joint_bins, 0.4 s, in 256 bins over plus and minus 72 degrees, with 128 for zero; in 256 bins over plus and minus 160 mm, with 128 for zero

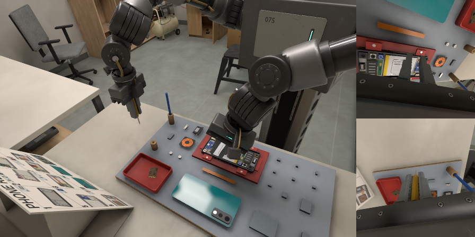R joints 120 11 -134 70 -64 40 -144, 636 -206 139, 0 0 -100, -94 -35 0, 14. L joints 117 16 -126 105 -37 13 22, 540 59 76, 11 -33 -94, 33 -88 35, 16. Torso joints 628. Camera 849 308 552, -45 -61 -65, -74 66 -10

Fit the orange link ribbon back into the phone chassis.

128 128 128 128 128 128 128 0 121 147 129 133 142 122 49 37 128
